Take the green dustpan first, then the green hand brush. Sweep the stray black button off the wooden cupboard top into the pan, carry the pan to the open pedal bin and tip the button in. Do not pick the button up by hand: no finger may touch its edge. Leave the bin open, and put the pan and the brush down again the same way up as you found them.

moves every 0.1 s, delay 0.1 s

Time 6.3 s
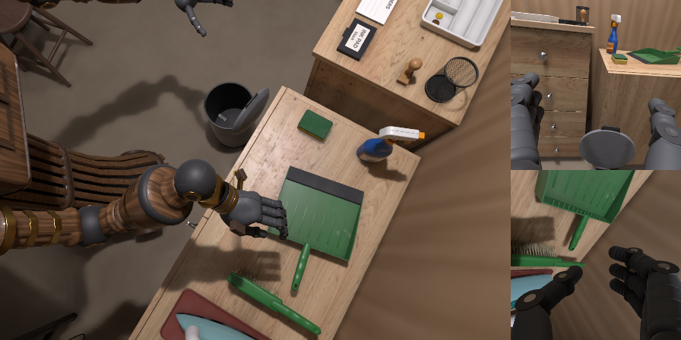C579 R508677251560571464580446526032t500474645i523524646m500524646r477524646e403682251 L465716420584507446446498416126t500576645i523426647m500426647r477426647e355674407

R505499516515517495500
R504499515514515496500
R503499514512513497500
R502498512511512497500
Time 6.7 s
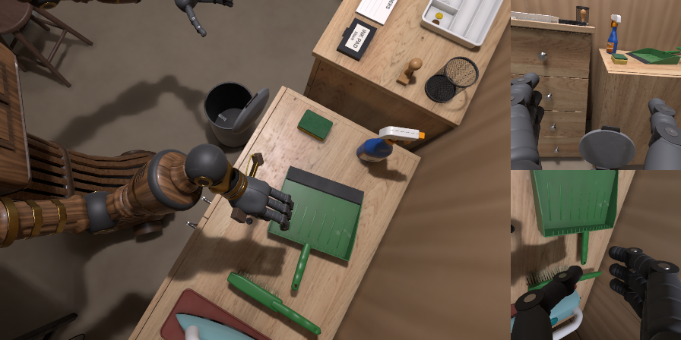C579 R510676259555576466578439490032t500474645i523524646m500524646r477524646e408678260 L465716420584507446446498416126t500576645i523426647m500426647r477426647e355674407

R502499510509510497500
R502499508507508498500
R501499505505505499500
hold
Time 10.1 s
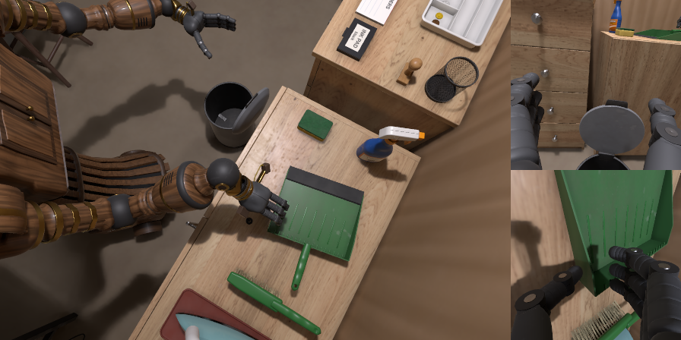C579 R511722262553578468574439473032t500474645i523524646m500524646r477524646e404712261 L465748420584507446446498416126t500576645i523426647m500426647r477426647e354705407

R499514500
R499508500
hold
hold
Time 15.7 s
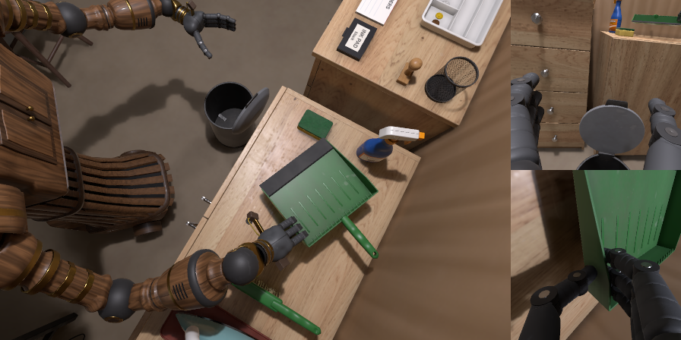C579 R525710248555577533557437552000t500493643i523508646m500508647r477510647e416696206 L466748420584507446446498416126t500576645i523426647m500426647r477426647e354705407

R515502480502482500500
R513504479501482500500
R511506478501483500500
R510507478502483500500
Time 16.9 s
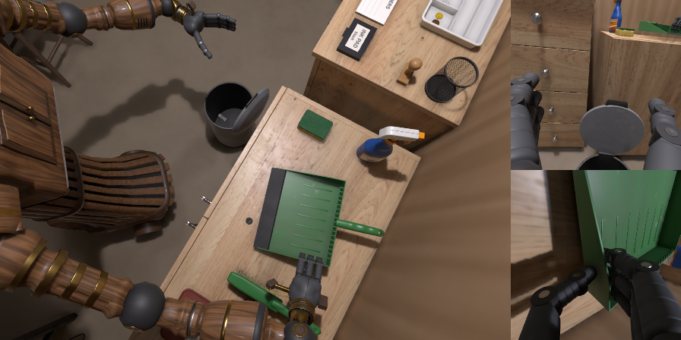C579 R535723227524576560514436576000t500492643i523508646m500508647r477509647e437678209 L466748420584507446446498416126t500576645i523426647m500426647r477426647e354705407

R496510500
R492503501
R489499502
R488499502
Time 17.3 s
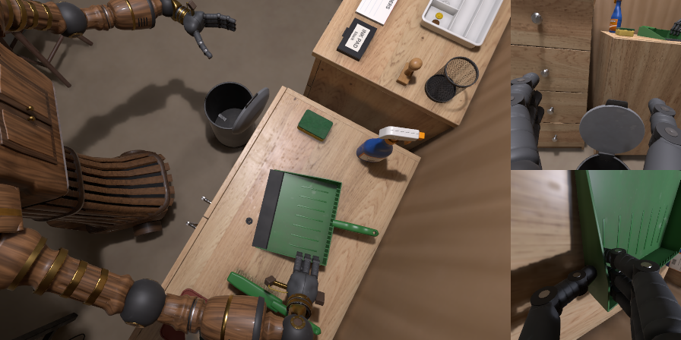C579 R533727228523579557514439578000t500492643i523508646m500508647r477509646e434681208 L466748420584507446446498416126t500576645i523426647m500426647r477426647e354705407

hold
R498499500
hold
Rt500520490i500481489m500481489r500484492
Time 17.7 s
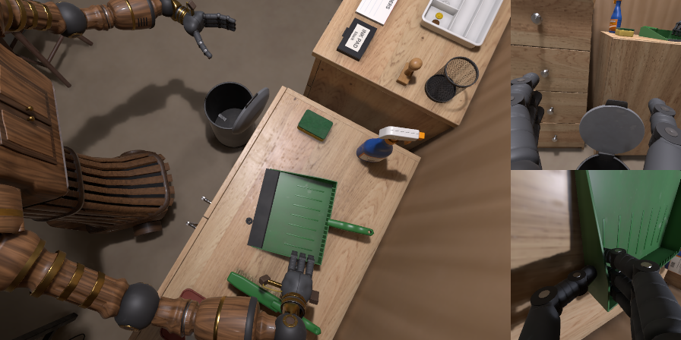C579 R531727228523579557515439578000t500492643i523507646m500508647r477509646e432683207 L465748420584507446446498416126t500576645i523426647m500426647r477426647e354705407

R499498500
hold
R499499500t500510496i500490495m500490495r500492496
Rt500501500i500500501m500500501r500499500
Rt500499500i500502500m500501500r500501500
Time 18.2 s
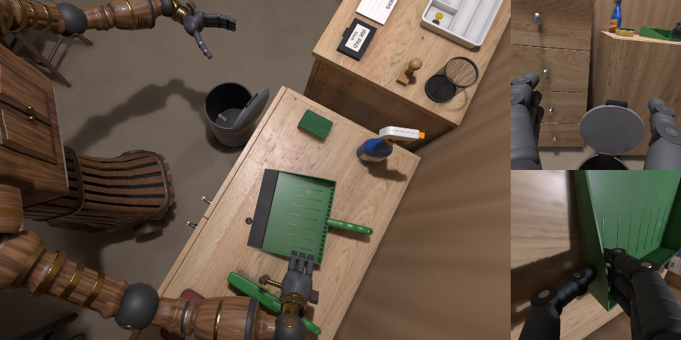C579 R531727228523579557515439578000t500492643i523507646m500508647r477509646e432683207 L466748420584507446446498416126t500576645i523426647m500426647r477426647e354705407

R500499500t500497500i500502500m500502500r500502500
Rt500496500i500503499m500503499r500503499
Rt500491500i500509499m500509499r500507499
Rt500483500i500514499m500514499r500513499
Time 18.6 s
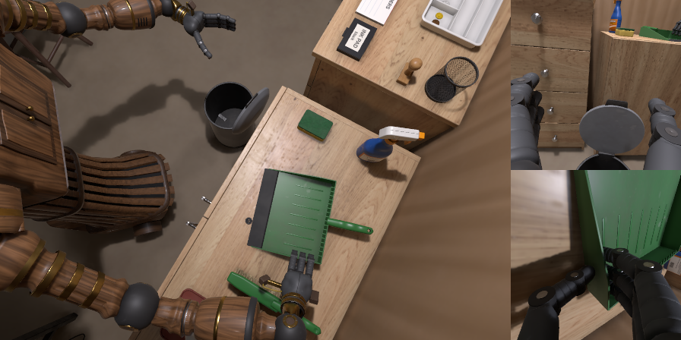C579 R531727228523578558514439578004t500489644i523511647m500511647r477512647e432683207 L465748420584507446446498416126t500576645i523426647m500426647r477426647e354705407

Rt500486501i500511500m500511500r500510500
Rt500492501
hold
hold
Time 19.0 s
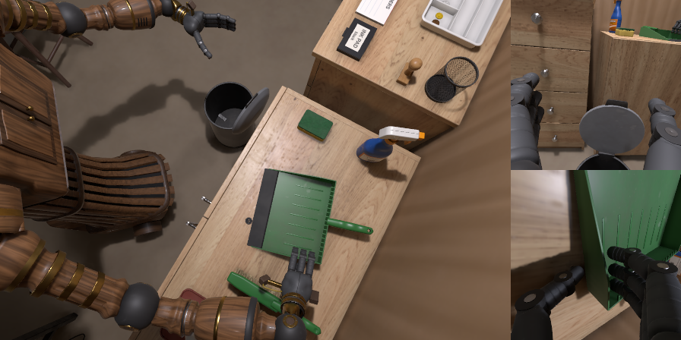C579 R531727228523578558514438578030t500476645i523523646m500524647r477524646e432683207 L465748420584507446446498416126t500576645i523426647m500426647r477426647e354705407

hold
hold
Rt500499501
R499501500t500498501
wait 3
R500488500t500490500i500507500m500507500r500507500
R500475500500501500500t500488500
R501468500501503501500t500493500
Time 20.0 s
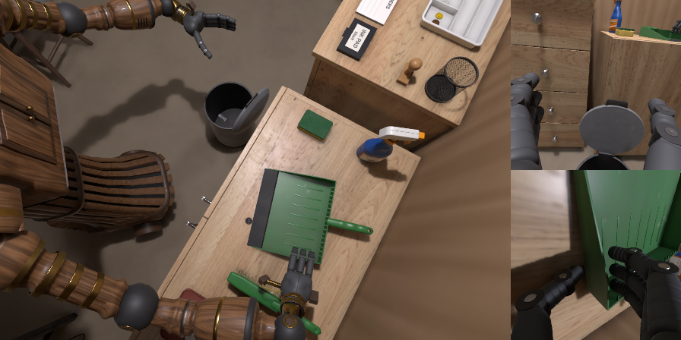C579 R531724228523578558515439578038t500471645i523526646m500527647r477527646e432682205 L466748420584507446446498416126t500576645i523426647m500426647r477426647e354705407

R501470499502506502500t500498500
R503478497503512503500t500501500
R503487497504517504500
R504488497505521505500
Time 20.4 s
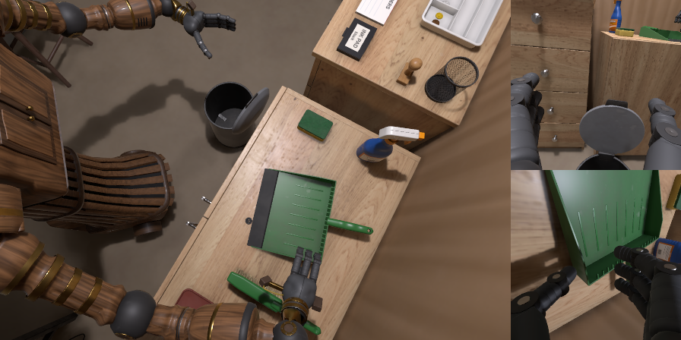C579 R531713228527578557524437574046t500467645i523530646m500531647r477530646e431681203 L465748420584507446446498416126t500576645i523426647m500426647r477426647e354705407

R505487496507524506500
R506486496508527506500
R506486495509529507500
R505486494510531506500
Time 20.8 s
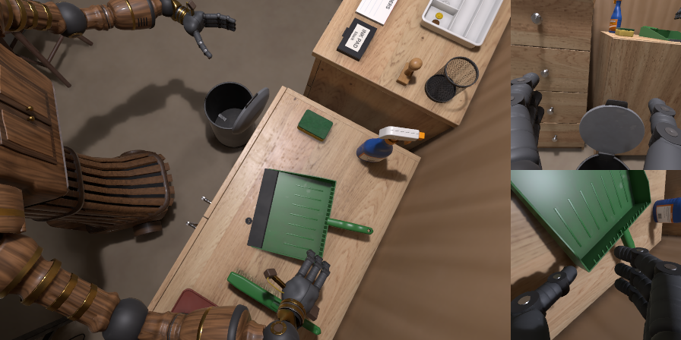C579 R534708226540576552553435554045t500467645i523530646m500531647r477531646e427681198 L465748420584507446446498416126t500576645i523426647m500426647r477426647e354705407

R504487493511532506500
R503489492511532505500
R502491491511532505500
R501492490512532504500
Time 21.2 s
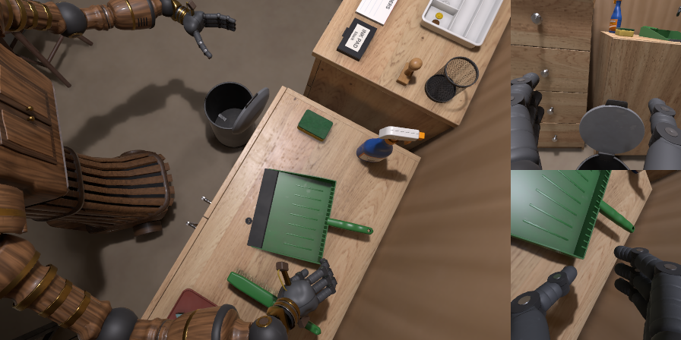C579 R536703223555573541576436512045t500467645i523530646m500531647r477531646e421682193 L465748420584507446446498416126t500576645i523426647m500426647r477426647e354705407

R500493490513532503500
R498494489514532503500
R496495488514532502500
R494496487514532502500
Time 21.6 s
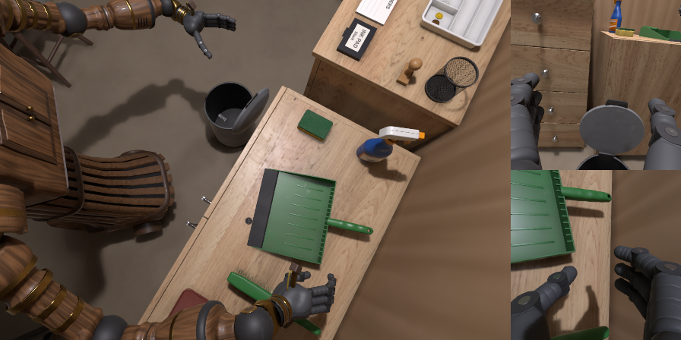C579 R537700218567570524573443463045t500467645i523530646m500531647r477531646e416682189 L465748420584507446446498416126t500576645i523426647m500426647r477426647e354705407

R493497486514532501500
R492498485514532500500
R491499485514532500500
R490500485514531500500
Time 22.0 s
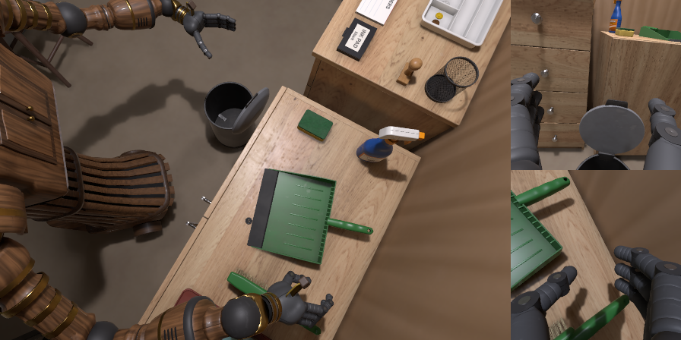C579 R533698210573568502541458419045t500467645i523530646m500531647r477531646e411682186 L465748420584507446446498416126t500576645i523426647m500426647r477426647e354705407

R489500485514530499500
R488500486513528498500
R488500487511526498500
R488501488510524498500
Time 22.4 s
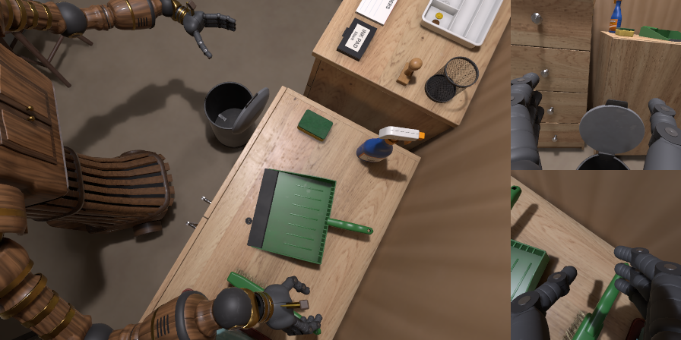C579 R529698203571568484501476403045t500467645i523530646m500531647r477531646e410683185 L465748420584507446446498416126t500576645i523426647m500426647r477426647e354705407

R489502489510522498500
R490502490509520498500
R491501491507517498500
R492501493506515498500
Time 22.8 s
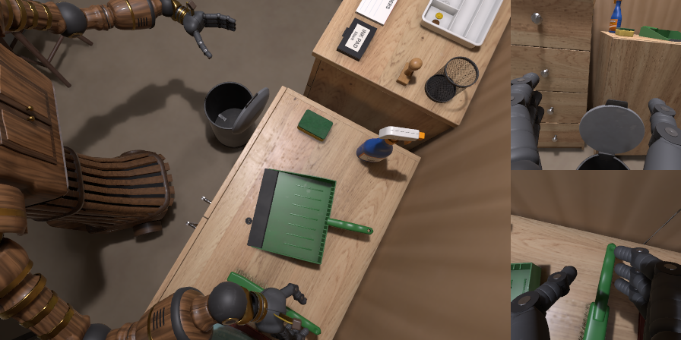C579 R524699198566569472469491405045t500467645i523530646m500531647r477531646e409683185 L465748420584507446446498416126t500576645i523426647m500426647r477426647e354705407

R493501494506513499500
R494501495505510499500
R495500496503508499500
R497500498501505499500
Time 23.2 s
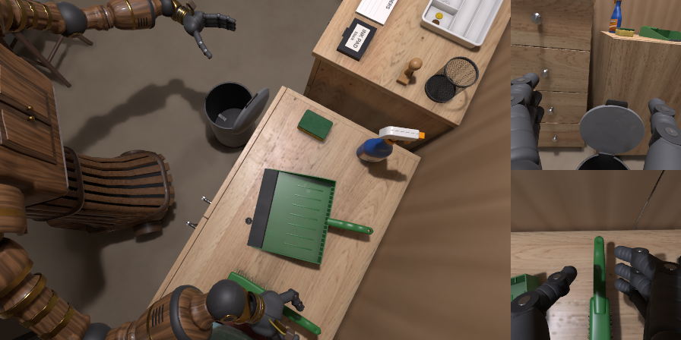C579 R521700196562571466453499412045t500467645i523530646m500531647r477531646e409684185 L465748420584507446446498416126t500576645i523426647m500426647r477426647e354705407

hold
hold
hold
R499511500
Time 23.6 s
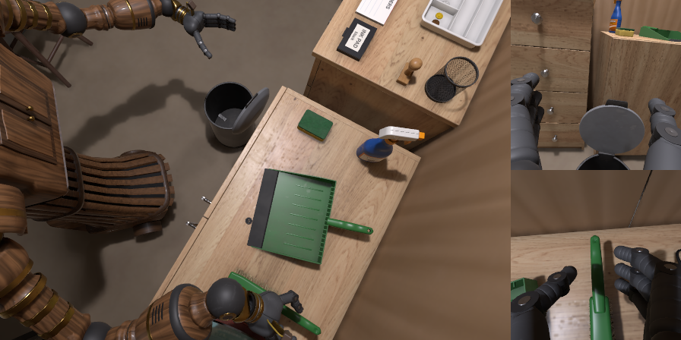C579 R520700195561570464450500413045t500467645i523530646m500531647r477531646e409684186 L465748420584507446446498416126t500576645i523426647m500426647r477426647e354705407

R499522501
R499526501
R500525500
R500523499
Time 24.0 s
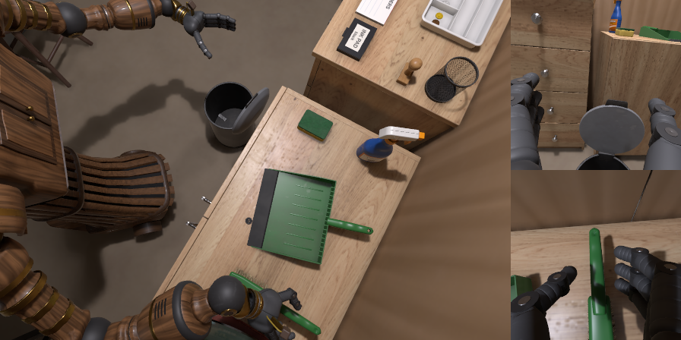C579 R520709196561570464450500413045t500467645i523530646m500531647r477531646e406689188 L465748420584507446446498416126t500576645i523426647m500426647r477426647e354705407

R499520500
R499516500
R499513500
R500508501
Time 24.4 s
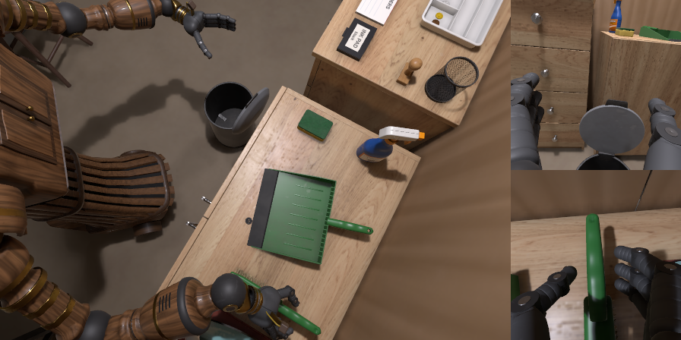C579 R520716195561570464450500413045t500467645i523530646m500531647r477531646e404691190 L465748420584507446446498416126t500576645i523426647m500426647r477426647e354705407

hold
hold
hold
Rt500505500i500495500m500495500r500496500
hold
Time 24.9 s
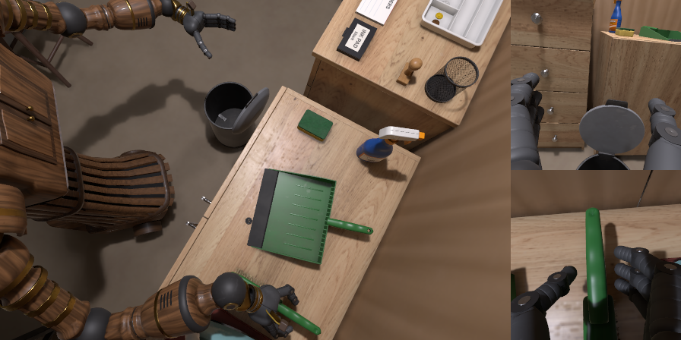C579 R520719196561570464450500413044t500468645i523529646m500530647r477530646e404692191 L465748420584507446446498416126t500576645i523426647m500426647r477426647e354705407

Rt500505500m500495500r500496500
Rt500505500i500496500m500495500r500496500
Rt500505500i500496500m500495500r500496500
Rt500505500i500496500m500495500r500496500
